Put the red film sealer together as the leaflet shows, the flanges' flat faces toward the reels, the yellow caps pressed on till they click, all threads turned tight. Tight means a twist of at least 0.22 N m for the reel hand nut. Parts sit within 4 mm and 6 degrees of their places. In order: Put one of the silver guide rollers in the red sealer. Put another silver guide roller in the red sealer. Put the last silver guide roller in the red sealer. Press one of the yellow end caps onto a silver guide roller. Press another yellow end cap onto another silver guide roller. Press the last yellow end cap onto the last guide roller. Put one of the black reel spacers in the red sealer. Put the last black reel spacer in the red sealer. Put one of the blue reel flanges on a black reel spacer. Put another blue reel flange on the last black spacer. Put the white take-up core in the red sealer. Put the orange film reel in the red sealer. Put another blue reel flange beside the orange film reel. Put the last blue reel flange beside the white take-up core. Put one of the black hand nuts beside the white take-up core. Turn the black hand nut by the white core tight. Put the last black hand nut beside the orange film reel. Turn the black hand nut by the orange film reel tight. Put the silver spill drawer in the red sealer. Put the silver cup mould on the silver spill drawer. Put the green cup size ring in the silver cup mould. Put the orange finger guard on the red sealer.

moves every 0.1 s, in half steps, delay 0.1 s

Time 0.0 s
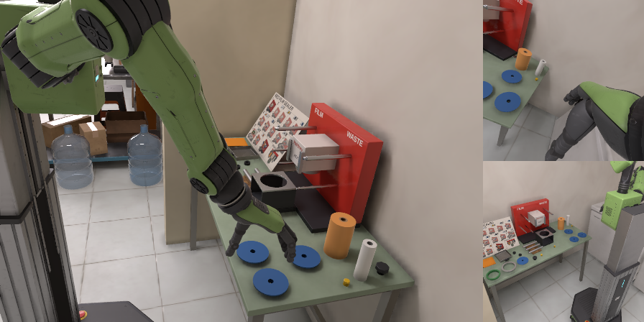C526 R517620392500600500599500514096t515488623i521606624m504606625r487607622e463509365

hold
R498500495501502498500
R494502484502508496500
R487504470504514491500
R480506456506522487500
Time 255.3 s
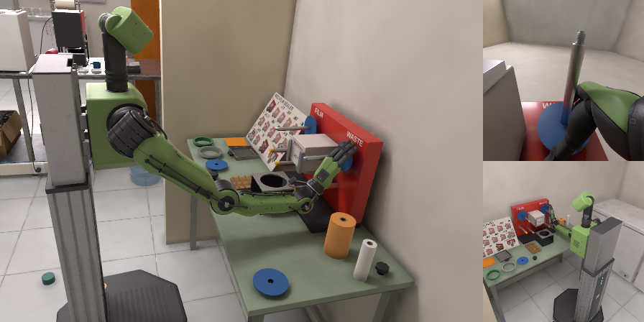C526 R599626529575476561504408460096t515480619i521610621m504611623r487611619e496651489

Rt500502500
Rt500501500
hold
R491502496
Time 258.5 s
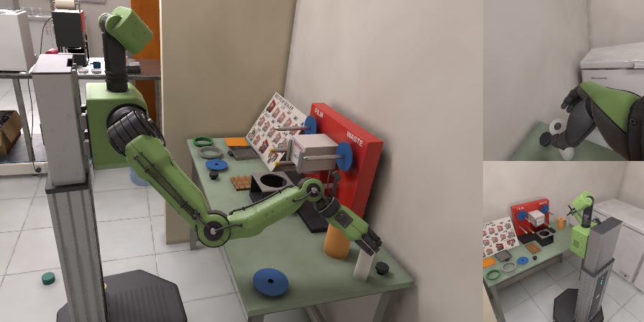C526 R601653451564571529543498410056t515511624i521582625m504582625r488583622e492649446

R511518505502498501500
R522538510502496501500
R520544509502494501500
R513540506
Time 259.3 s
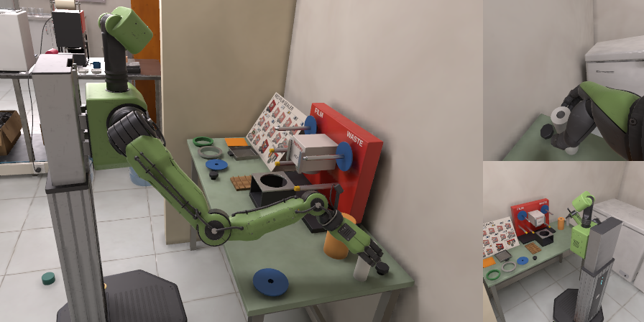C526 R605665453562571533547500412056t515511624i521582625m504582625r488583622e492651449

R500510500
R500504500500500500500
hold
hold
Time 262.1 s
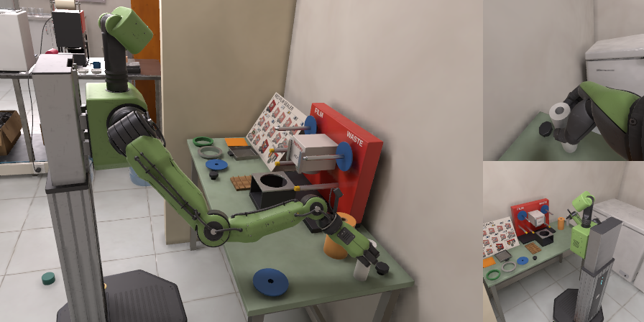C526 R605666453562571533547500412032t516522624i521569625m504571625r488564622e492651449

R499440508498500495500
R496420523498494484500
R494408537500488471500
R488406552501482463500
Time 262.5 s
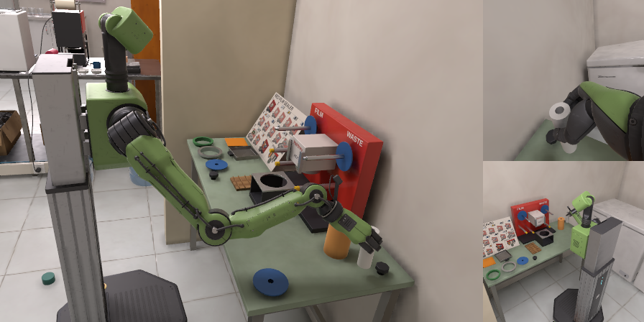C526 R605651457568565534549495413032t516523624i521569625m504571625r488564621e492650447

R482408564503476455500
R474414572504472451500
R467420573504468451500
R458428573506466452500
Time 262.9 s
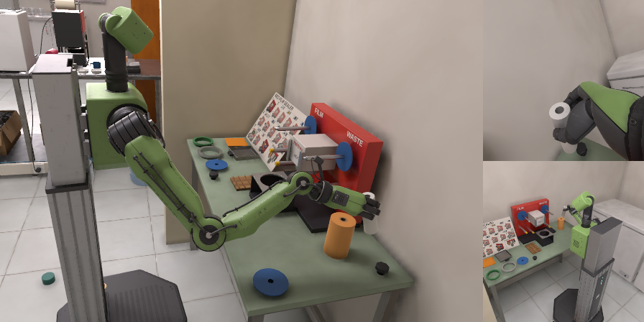C526 R601630471577540549560478423032t516523624i521569625m504571625r488564621e486654444

R452438573508464453500
R443446568509462456500
R435454565509460456500
R427460559508460458500
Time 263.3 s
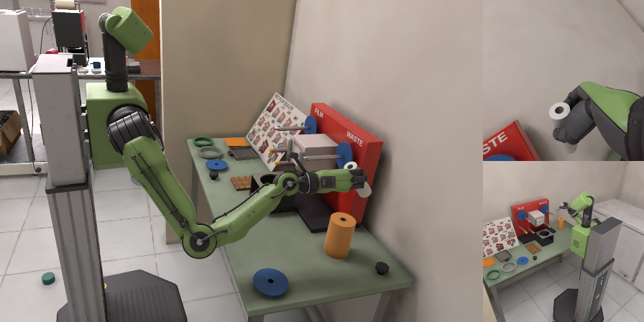C526 R589616487570511571568459439032t516523624i521569625m504571625r488564621e480657440

R421468554510458458500
R413476546510456458500t500519495i499488497
R408482538511456461500
R404490527510456463500
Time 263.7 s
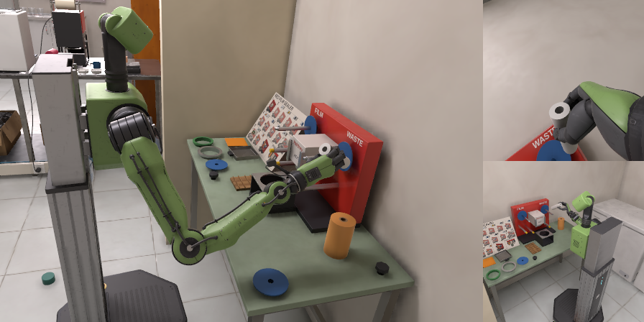C526 R571608499544487589568441458032t516522624i521569625m504570625r488564621e473660437

R402498517509458465500
R413506509508464468500
R429508501506470476500
R460506497504482486500
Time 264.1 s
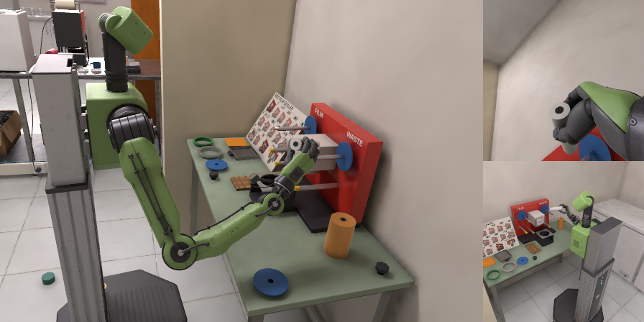C526 R550608503513474596562427472032t516522624i521569625m504570625r488564621e468662434

hold
R500500500
hold
hold
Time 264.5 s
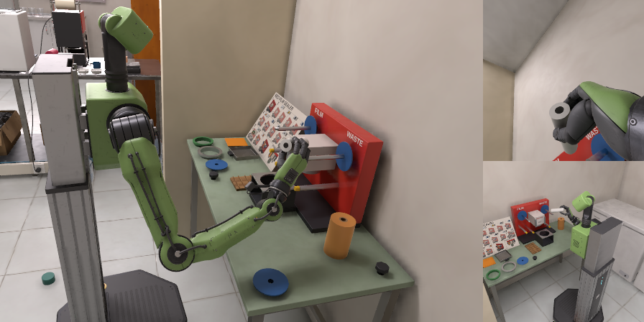C526 R546608503507473596561425475032t516522624i521569625m504570625r488564621e468662434

R500496500
R500488500t499519495e500488500
R500472500e499472502
R500458500e500460500
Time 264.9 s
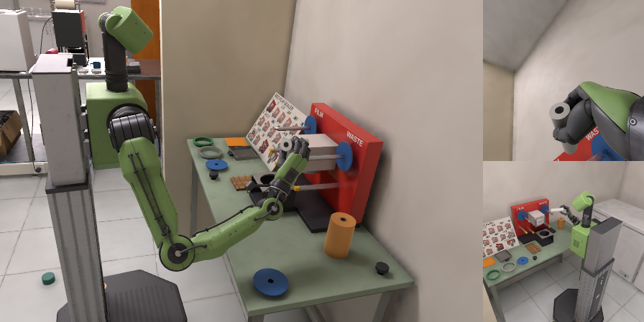C526 R546606503506473596561425475032t516522624i521569625m504570625r488564621e468659434

R499450502e503456499
R499448502e505456498
R500456500e502460501
R500458500e500460500
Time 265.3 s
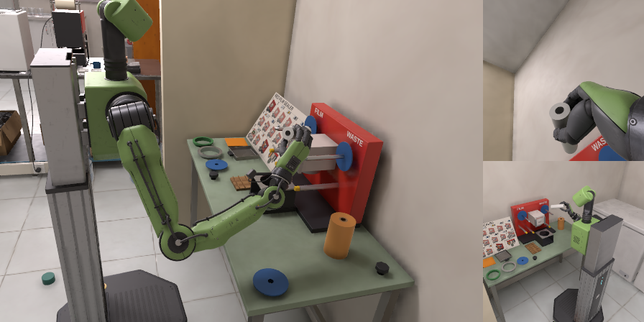C526 R546595503506473596561425475032t515522624i521569625m504570625r488564621e469649434

R500460500e499460502
R498458499e500458500
R498456499e500458500
R500458500e500458500
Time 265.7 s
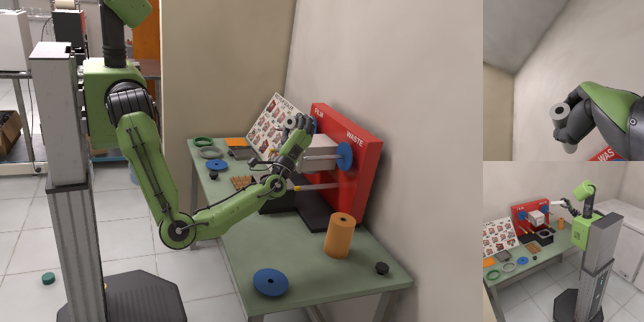C526 R546586503506473596561425475032t515522624i521569625m504570625r488564621e469640434

R499460502e499460502
R499468502e497462503
R500480500e497474503
Re497490501
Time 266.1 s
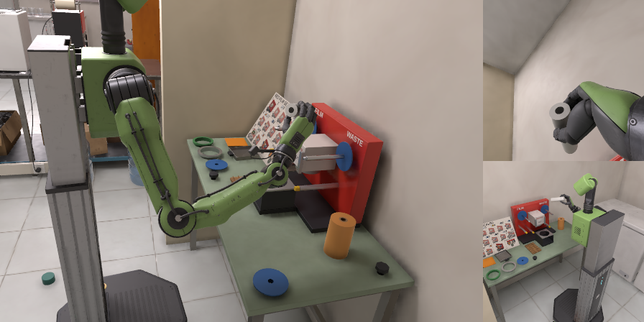C526 R546579503507473596561425475032t515522624i521569625m504570625r488564621e468632434

R500498500
hold
hold
hold
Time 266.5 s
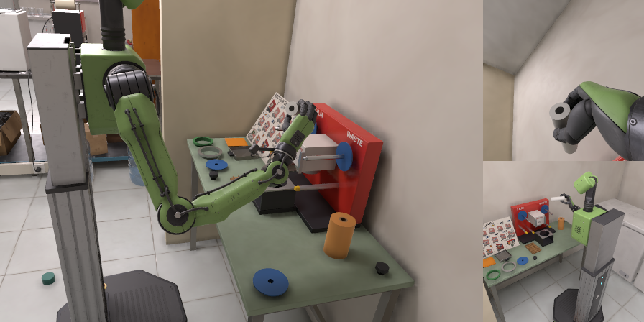C526 R546578503507473596561425475032t515522624i521569625m504570625r488564621e468632434

B504500497
B515500489
Ri500489497m499494499 B530499479
B541499474
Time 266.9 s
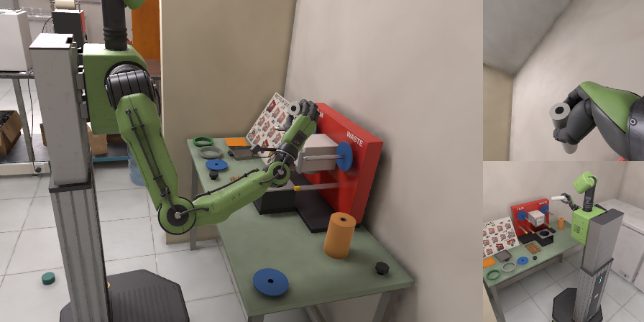C526 R551578499510473596559424472032t515522624i521569625m504570625r488564621e471632434

B542499475
B532500480
B516500490
hold
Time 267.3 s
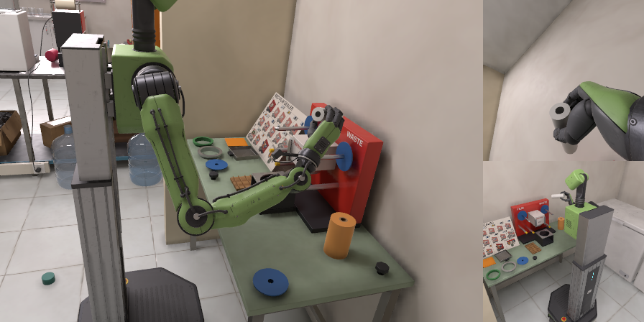C526 R566579495516473595558425469032t515522624i521569625m503570625r488564621e480632434

hold
hold
hold
hold
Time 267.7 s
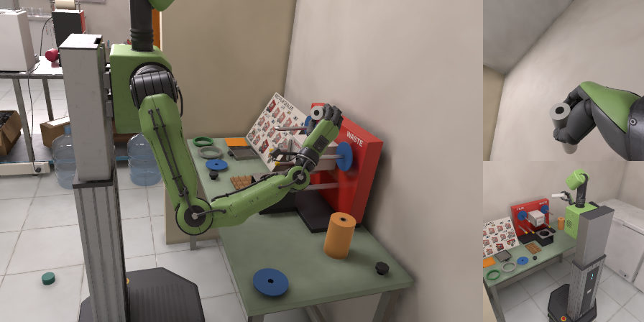C526 R564578495516473595558425469032t515522624i521569625m503570625r488564621e479632434

hold
hold
hold
hold
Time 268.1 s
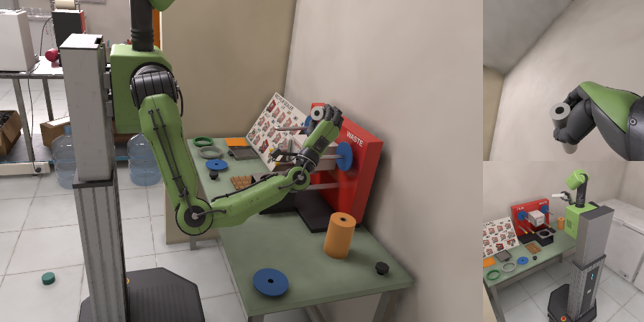C526 R564578495516473595558425469032t515522624i521569625m503570625r488564621e479632434

R468518516499504482500
R431536530499508464500
R408554538503516455500
R399566534509526451500
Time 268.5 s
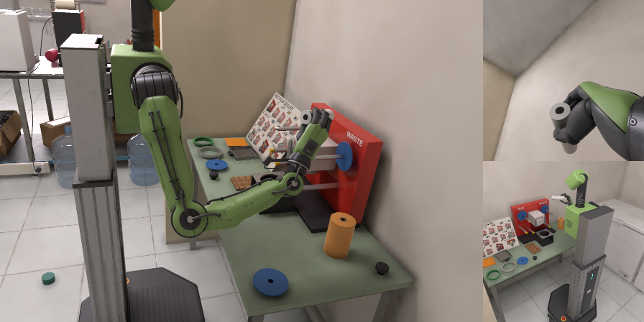C526 R552585500516470594538414466032t515522624i521569625m503570625r488564621e472639440

R404586527516536459500
R418602520520542474500
R443616520521540496500
R465620524519534515500
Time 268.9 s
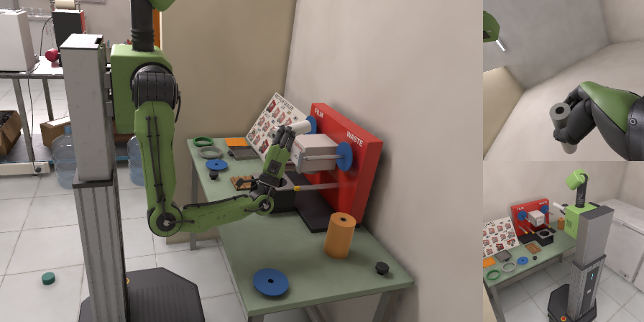C526 R536606505535453581509416447032t515522624i521569625m503570625r488564621e451649458

R484606526515522524500
R496584524511512525500
R500556515507506519500
R499532508504502511500
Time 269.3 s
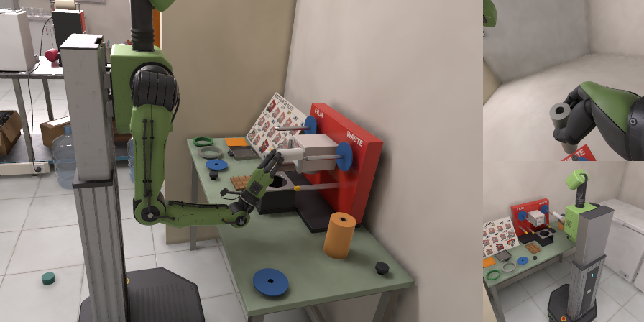C526 R534624510552453571515423438032t515522624i521569625m503570625r488564621e442651471

R498514504502500505500
R500504500
hold
hold
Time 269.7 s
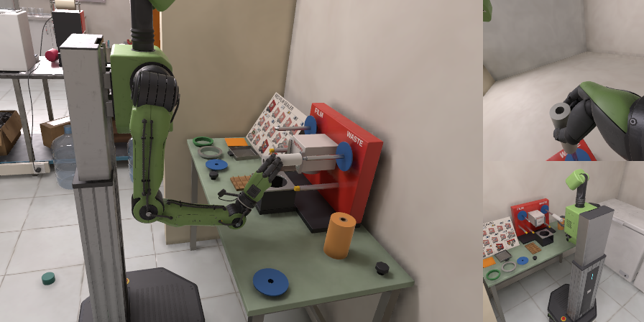C526 R534627510554454570518424437032t515522624i521569625m503570625r488564621e440651473

hold
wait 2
R504498502498502499500
R507496503499504497500
R511498505499504497500
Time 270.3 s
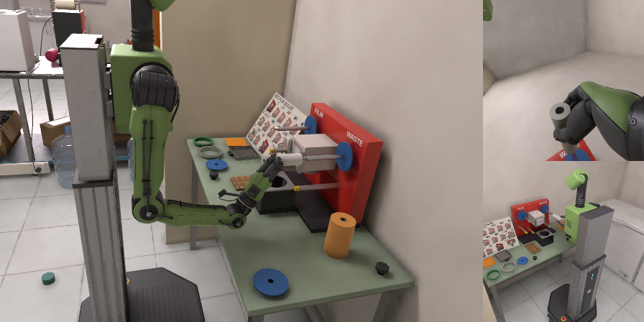C526 R535626511555454570516424437032t515522624i521569625m503570625r488564621e441652473

R513498506t499519496m501493498
R515498505
R517500506
R517500506
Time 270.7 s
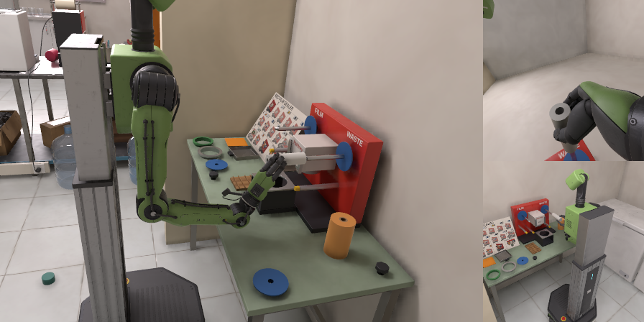C526 R538626512555454570515424437032t514522624i521569625m503570625r488564621e444652475

R515498507502500501500
R508500506
R504500506502500501500
R507498503
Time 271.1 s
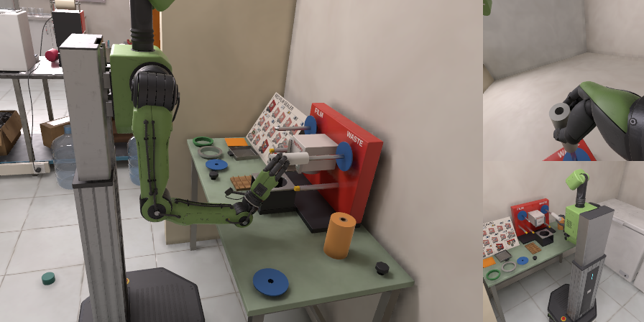C526 R540626513555453569515425436032t515522624i521569625m504570625r488564621e446652476

hold
R507498499497500501500
R508498497496500500500
R508500497
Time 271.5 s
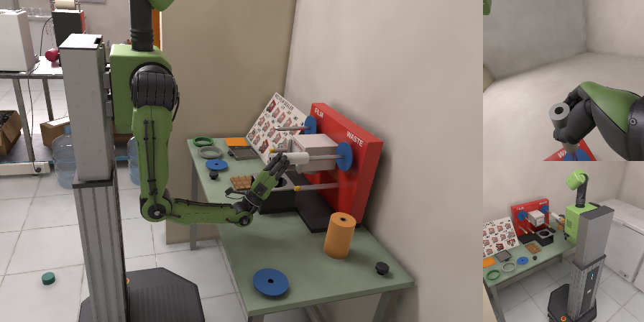C526 R540626512555454569515424437032t515522624i521569625m504570625r488563621e446652475

R507504499
R508506501
R507504503
R506502505502500501500
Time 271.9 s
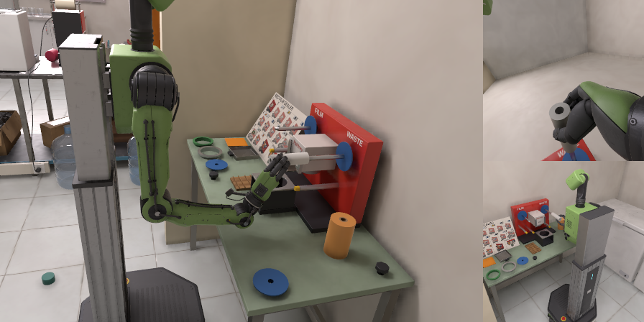C526 R540626512555454570515423437032t516522624i521569625m504570625r488563621e447652475

R507502508
R516500507
R529498509
R545500512
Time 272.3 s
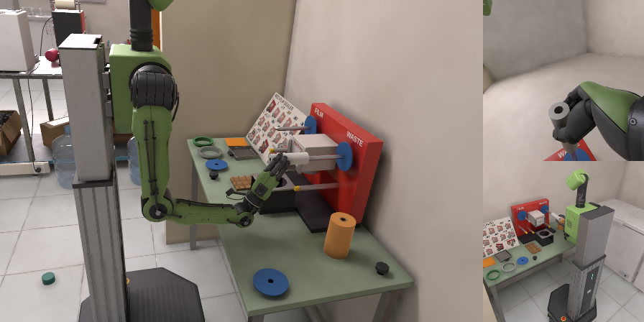C526 R542626513555453569515424437032t516522624i521568625m504570625r488564621e448652476

R559502516
R572504521501500503500
R583502524
R589502527
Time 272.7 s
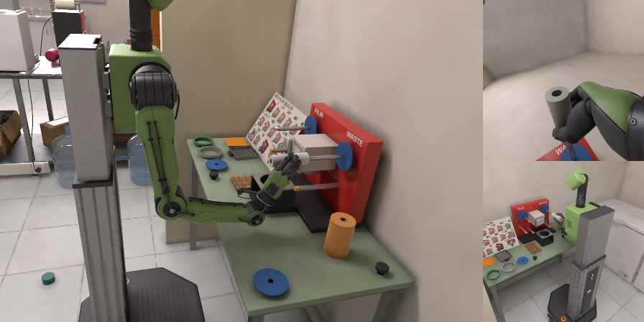C526 R554626516555452569514425436031t517523624i522568625m504570625r488565621e461651480

R588504524
R574502520
R552500512499500502500
R537502510
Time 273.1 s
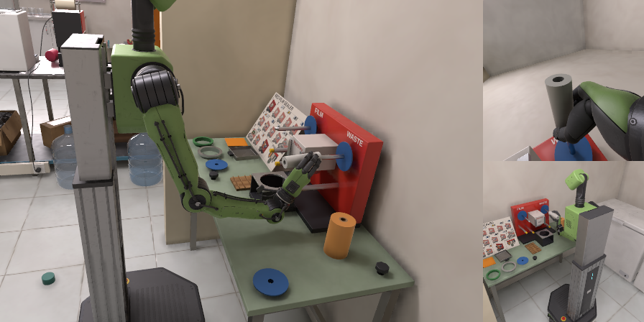C526 R569626521555452568515425436031t516523625i521567625m504570625r488565621e477646485

R532502508
R528502506
R521502503
R512502499
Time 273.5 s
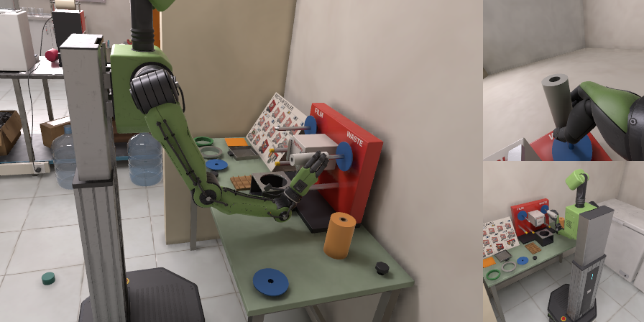C526 R575626522556453568515425435031t516523625i521567625m504570625r488565621e483643487

R503502497
Rt497519495i499492498
R502502496500498500500
hold
hold
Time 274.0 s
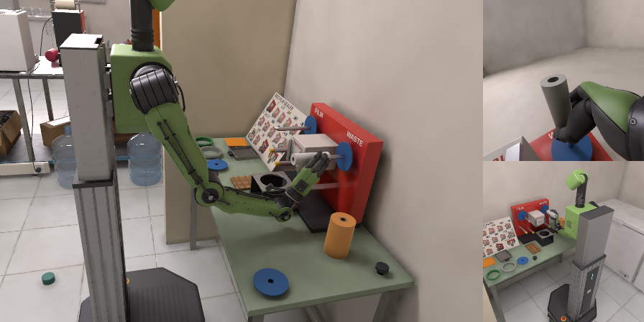C526 R575626522555452568515425435031t515522625i521567625m504570625r488565621e484643488

R513500501500500500500
R525498507
R533500510
R533500509
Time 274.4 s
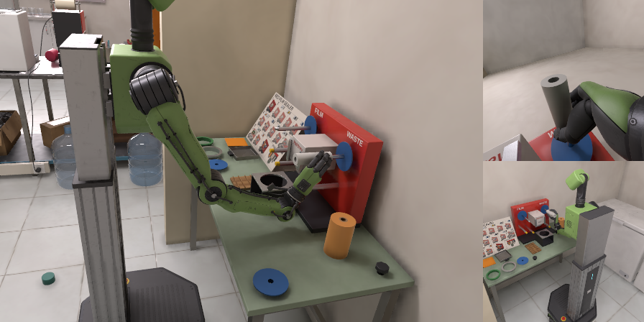C526 R579626524556452568515425435031t514522625i521567625m503570625r487565621e490640490

R534500507500500500500
R534500507
R532500506499500502500t500519495
R528500506498500504500
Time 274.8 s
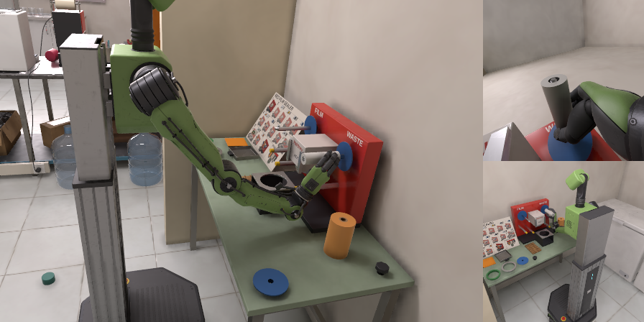C526 R586626526556452568515425435031t514522625i521567625m503570625r487565621e501631493

R523500504498500504500
R518500504498500505500
hold
hold
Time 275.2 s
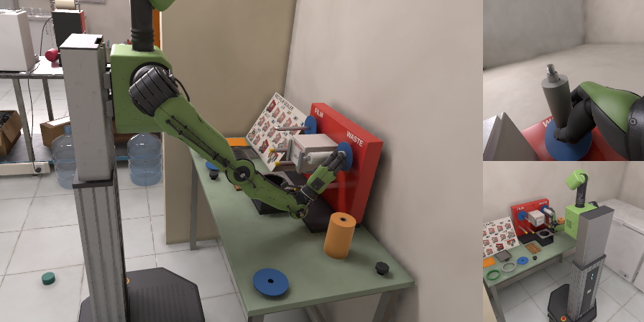C526 R590626527558455568517425436031t514522625i521567625m504570625r487565621e506626494

R506500501499502502500
R508500501497502503500
R510500502496504505500
R512500503
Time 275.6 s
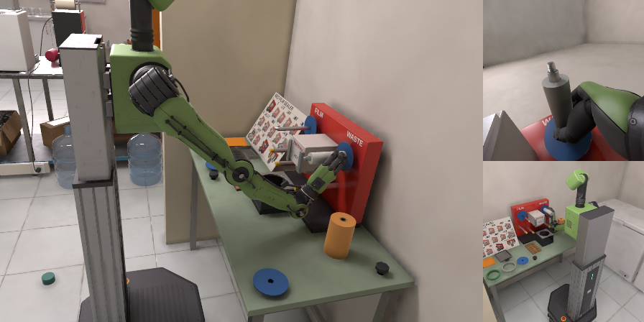C526 R591626527559456568517424437031t515522625i521567625m504570625r488565621e504628494

R513500501497502503500
hold
R510500502
hold
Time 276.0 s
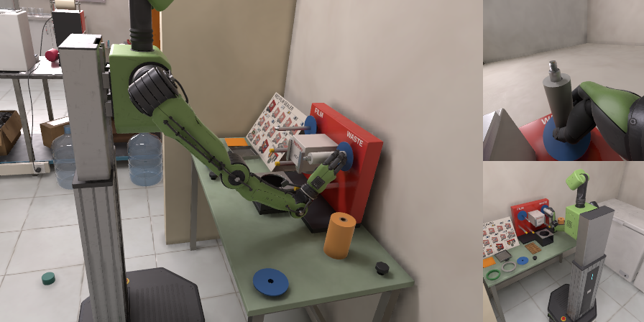C526 R591626527561458568516424438031t517522624i521567625m504570625r488565621e503629493

R504504500500500500500
hold
R506502501
hold
